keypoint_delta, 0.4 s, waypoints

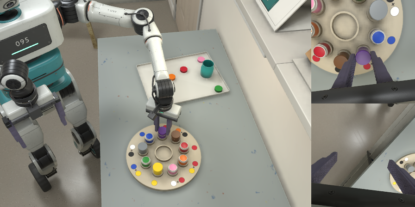R -352 809 539, 0 100 0, 79 0 62, 128. L 36 1053 714, 0 100 1, -93 0 38, 38. Camera 1123, 0 78 63, 100 -1 0

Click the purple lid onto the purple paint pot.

R501500500 L500504500486499506514499494
